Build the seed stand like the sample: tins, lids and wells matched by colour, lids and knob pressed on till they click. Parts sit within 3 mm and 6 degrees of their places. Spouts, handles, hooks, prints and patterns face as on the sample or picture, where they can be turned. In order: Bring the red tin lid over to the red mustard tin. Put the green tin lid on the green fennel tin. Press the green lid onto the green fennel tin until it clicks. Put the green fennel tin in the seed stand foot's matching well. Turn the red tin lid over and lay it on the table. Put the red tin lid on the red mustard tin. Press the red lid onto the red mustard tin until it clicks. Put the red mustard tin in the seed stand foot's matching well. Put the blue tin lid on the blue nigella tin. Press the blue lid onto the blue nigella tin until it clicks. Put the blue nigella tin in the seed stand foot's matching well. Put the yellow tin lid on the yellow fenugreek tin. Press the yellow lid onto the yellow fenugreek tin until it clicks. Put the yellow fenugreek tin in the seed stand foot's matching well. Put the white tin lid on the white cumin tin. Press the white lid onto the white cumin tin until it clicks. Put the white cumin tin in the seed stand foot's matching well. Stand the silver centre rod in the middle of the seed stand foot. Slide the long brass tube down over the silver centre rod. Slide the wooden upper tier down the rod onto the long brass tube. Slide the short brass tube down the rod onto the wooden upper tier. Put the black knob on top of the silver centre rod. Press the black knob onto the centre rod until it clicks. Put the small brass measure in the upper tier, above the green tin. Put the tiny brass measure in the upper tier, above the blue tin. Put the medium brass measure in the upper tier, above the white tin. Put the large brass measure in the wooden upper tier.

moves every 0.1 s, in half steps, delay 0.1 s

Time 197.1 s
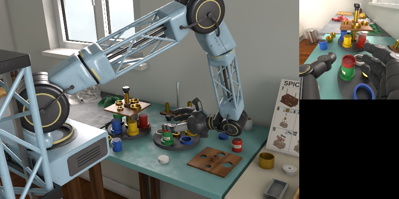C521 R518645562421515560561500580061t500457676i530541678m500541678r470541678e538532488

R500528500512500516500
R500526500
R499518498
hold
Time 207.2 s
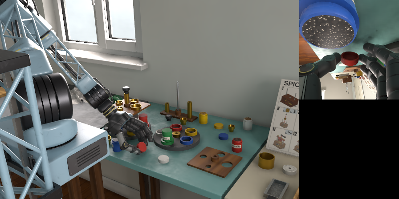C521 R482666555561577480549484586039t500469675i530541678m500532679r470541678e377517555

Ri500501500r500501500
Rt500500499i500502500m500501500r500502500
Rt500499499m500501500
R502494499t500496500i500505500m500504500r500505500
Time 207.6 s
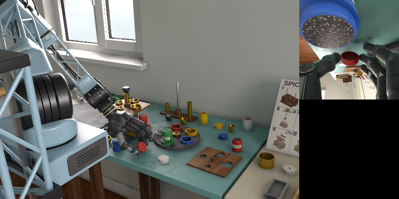C521 R482666555561577480549484586042t500468675i530542678m500533679r470542678e377517555

R502486499t500490500i500506500m500508499r500506500
R500474500t500490501i500505500m500508499r500504500
R500466500i500501500r500501500
R499470498i500499500r500499500
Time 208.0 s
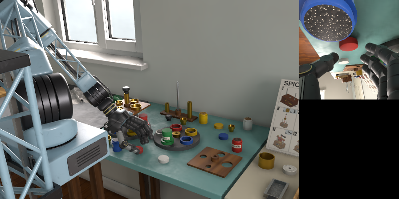C521 R482663555561577480549483586055t500461675i530547678m500539679r470547678e377514553

R500480500i500498500r500498500
R502490499t500498500i500497500r500497500
Ri500497500r500497500
Rt500499500i500497500r500497500
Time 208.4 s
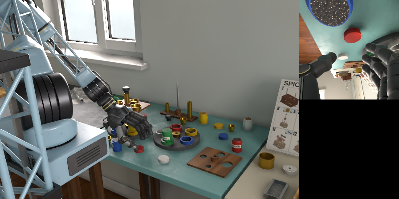C521 R482659555561577480549484586061t500457676i530546678m500542679r470546678e377509551

Ri500497500r500497500
R500500500501500502500t500498500i500499500m500501500r500499500
R500494500502500506500
R502490499504500512500i500501500
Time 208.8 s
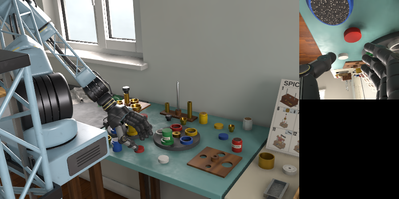C521 R482659555560577481549484586063t500456676i530543678m500542679r470543678e378509551

R503490500505498519500
R503494498507498525500
R503496498508498529500e619430482
R504498499508498529500
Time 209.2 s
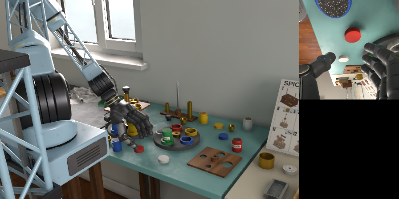C521 R482657554549586484550487586064t500455676i530543678m500543679r470543678e391498549

R503498500507498525500
R503498500506498521500
R503498498505500519500e594464474
R503498498506500521500
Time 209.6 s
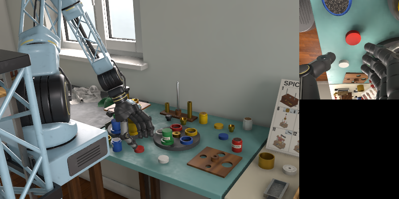C521 R482657555535593489550491586064t500455676i530543678m500543679r470543678e413487544

R503500498506500521500e597470471
R504498499506498521500
R500500500505498519500
R503500500505498519500
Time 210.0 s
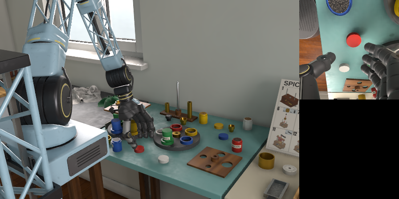C521 R482657555522597493550495586064t500455676i530543678m500543679r470543678e432481539

R503500498506500521500e593484462
R503500498506500521500
R502500499505498519500
R503500500506498518500
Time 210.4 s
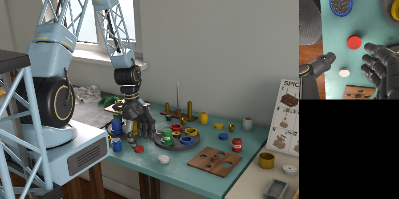C521 R482657554509599497550498586064t500455676i530543678m500543679r470543678e449478532

R503504500505500516500
R503512500504500512500
R500514500
hold
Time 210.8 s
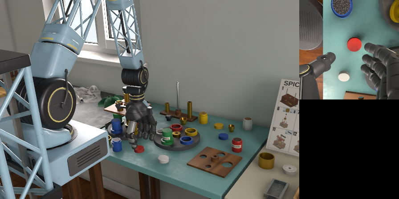C521 R483659554500600500550500587064t500455676i530543678m500543679r470543678e464478526

hold
hold
hold
R497510510500498500500
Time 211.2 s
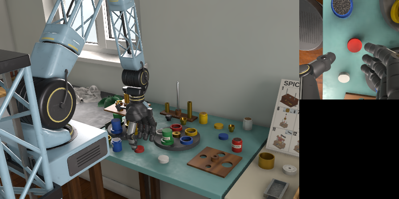C521 R483659554500600500550500587064t500455676i530543678m500543679r470543678e466479526

R493520521500496500500
R491526527500494500500
R491522525500494500500
R494514515
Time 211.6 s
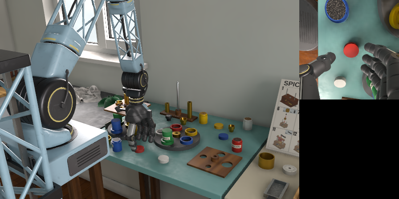C521 R481663559500600500547500588064t500455676i530543678m500543679r470543678e466482530

hold
hold
hold
hold
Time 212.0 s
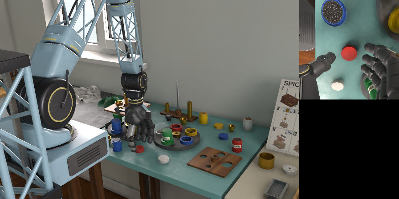C521 R481664560500600500546500589064t500455676i530543678m500543679r470543678e466484532

R500516500t500502500i500498500m500498500r500498500
R500528500t500505500i500495500m500494500r500494500
R500528500t500508500i500491500m500491500r500491500
R500516500t500511500i500489500m500489500r500489500
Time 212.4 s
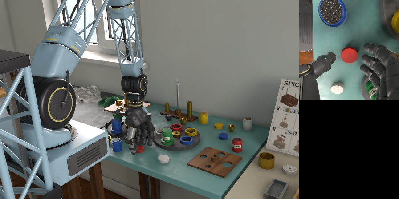C521 R481668560500600500546500589059t500457676i530541678m500540679r470540678e467486534

R500506497t500512500i500488500m500488500r500488500
R500504497t500510500i500495500m500494500r500494500
Rt500505500i500495500m500494500r500494500
Rt500501500i500499500m500498500r500499500
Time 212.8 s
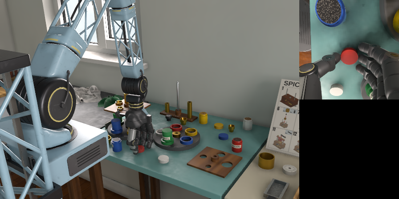C521 R481669560500600501546499589040t500468676i530530678m500531679r470529678e467487535

Rt500503499i500498499m500496499r500498499
R499502498t500504499i500498499m500495499r500498499
R500490497
R503472498t500505499i500497500m500493499r500498500
R512442498i500498500
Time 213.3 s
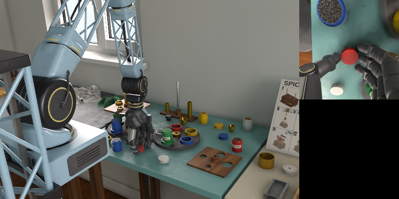C521 R481668560500600500546500589039t500468676i530527677m500531679r470526678e467487534

R526418497t500505499
R550406496t500506499i500499500r500499500e493440427
R573410493r500499500e504448425
R596424493i500499500m500492498e522466434
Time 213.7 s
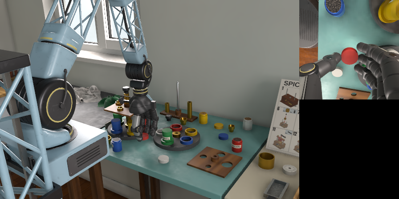C521 R488651559500600500546500589039t500469676i530525677m500531679r470525678e465476523

R612440490e536482446
R625460490e547498460
R628476491e556512474
R629490489e560522483
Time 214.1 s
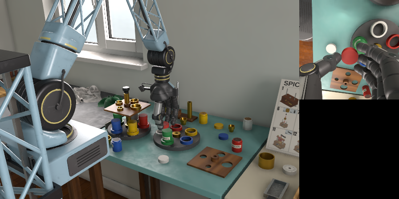C521 R511640557500600500546500589039t500469676i530525677m500531679r470524678e472472511

R631498488e565528489
R631508488e568536492
R631514488e572542494
R629522489e573550496
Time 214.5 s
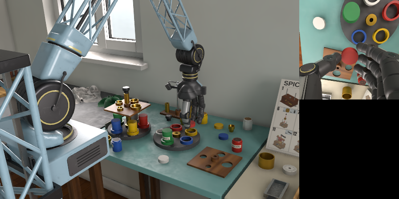C521 R538640555499600500546500589039t500469676i530525677m500531679r470524678e485477508

R628526488e572554497
R627532489e573560498
R624536489e573564498
R612538490e567566498
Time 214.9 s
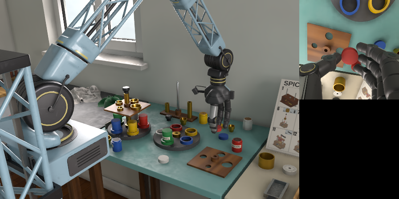C521 R565645552499600500546501589039t500469676i530525677m500531679r470524678e501489507

R595538491e557562498
R566532496e541548501
R539524497e524530501
R514514499e510514503
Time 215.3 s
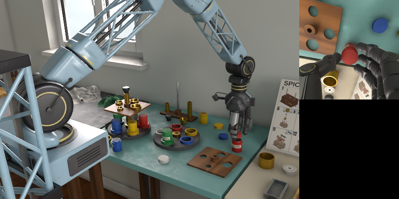C521 R582653551499600500546501589039t500469676i530525677m500531679r470524678e513501507

Re501502502
hold
hold
R497502500
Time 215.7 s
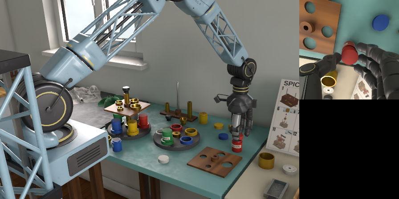C521 R583654550500600500546500589039t500469676i530525677m500531679r470524678e514503507

R497504500
R497508500
R499510498
R499514498
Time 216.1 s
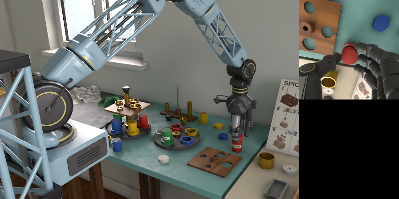C521 R583655550500600500546500589039t500469676i530525677m500531679r470524678e514503507

R500516500
hold
hold
R500500500
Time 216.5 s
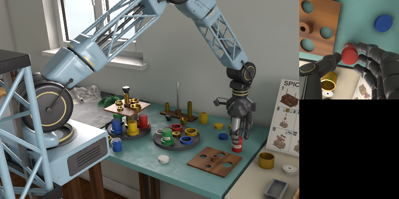C521 R583657550500600500546500589038t500469676i530525677m500531679r470524678e515505508

hold
Rt500504499m500494499
R500502500t500501500m500498500
Rt500499500m500501500
Ri500501500r500501500
R500500500t500499500i500502500m500501500r500502500
Rt500499500m500501500
R500496500t500497500i500504500m500503500r500504500
R500486500t500492499i500508500m500506499r500509500
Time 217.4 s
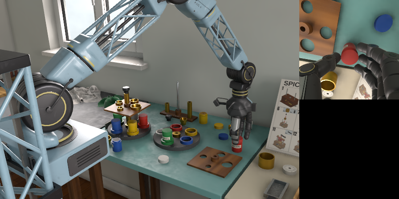C521 R583658550500600500546500589042t500468676i530526677m500533679r470525678e515505508

R500476503i500509500r500510500
R506476513t500496499m500503499
R514484527t500499500m500499500
R520494538i500502500
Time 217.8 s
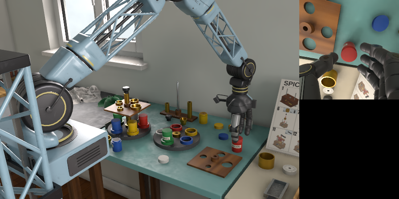C521 R583654551500600500546500589054t500461675i530534678m500538678r470535678e514503507

R519500541
R514506530
R507516515
R501522502
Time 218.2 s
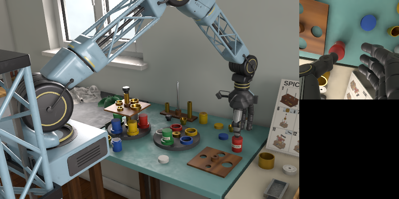C521 R587653559500600500546500589052t500461676i530536678m500537678r470536678e515507511

R499524498
R499532498
R499538498t500499501
R499538498t500499502
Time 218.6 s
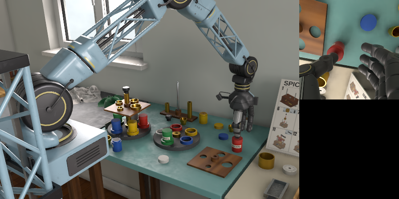C521 R587655559499600498546502589051t500462675i530536678m500536678r470536678e516509512

R499534498
R500520500
R500506500t500498503
R495494494t500498503
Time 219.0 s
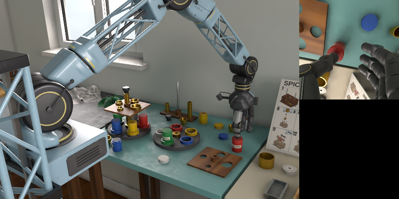C521 R587655559498600497546504589051t500462675i530536678m500536678r470536678e516510513

R491486482
R483488465
R478494456t500499500
R481512464t500501499
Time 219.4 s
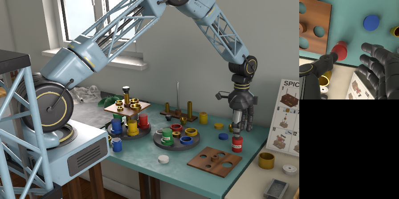C521 R586653556500600499546501589053t500460677i530536678m500536678r470536678e514506510

R489526480
R495536494t500501499
R499532498
R500518500
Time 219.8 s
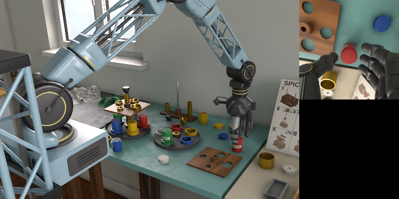C521 R583658550500600500546500589052t500461676i530536678m500536678r470536678e515505508

hold
hold
hold
Rt500504500i500497501m500496500r500497501
R502502499t500506500i500494501m500493500r500494501
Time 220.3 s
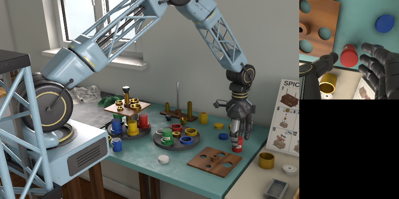C521 R583660550500600500546500589051t500462676i530536678m500536678r470536678e516506508

Ri500491500m500495500r500490500
R500500500t500506500i500495500m500495500r500494500
Rt500506500i500494500m500495500r500495500
R498498501t500506498i500497499m500497499r500497499
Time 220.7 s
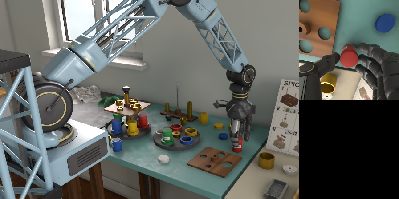C521 R583660550500600500546500589041t500467676i530529678m500531678r470528678e516506508

R494490505t500518494i500491497m500490497r500491497
R484480512t500528489i500487496m500484495r500486495
R462470530500502500500t500522491i500491497m500484495r500490496
R440464547t500514495i500495499m500480495r500495499
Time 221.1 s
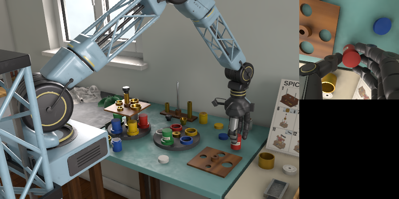C521 R579657553500600500547500588037t500477673i530518675m500537679r470516674e513503509

R420464563500504500500t500509497i500499500m500482496r500500501
R407468573500506500500t500506499i500501501m500482497r500502502
R403474577500506500500t500505499m500483497r500503501
R401478578502504499500t500504499i500502501m500485497r500503501
